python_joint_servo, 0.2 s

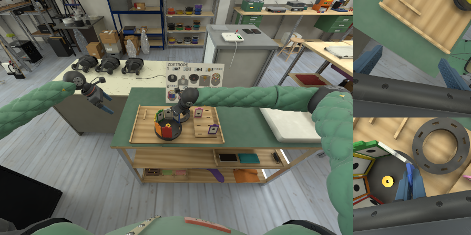R joints 75 37 -96 115 -125 60 41, 706 9 143, 32 32 -89, 71 -71 0, 5. L joints 38 65 -43 109 -94 73 -36, 722 392 194, 16 -41 -90, -93 -37 0, 110. Torso joints 886. Base. Head 0 48. Camera 143 4 743, 66 0 -75, 1 -100 0
right.servo_j([1.309, 0.647, -1.670, 2.010, -2.187, 1.052, 0.715])
right.gripper.move(0.005)
left.servo_j([0.672, 1.143, -0.745, 1.900, -1.640, 1.272, -0.623])
left.gripper.move(0.110)
torso.move(0.886)
base.move(0.000, 0.000, 0.000)
head.move(0.007, 0.837)

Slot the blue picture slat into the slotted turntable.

right.servo_j([1.330, 0.637, -1.683, 1.970, -2.083, 0.987, 0.502])
right.gripper.move(0.000)
head.move(0.006, 0.835)
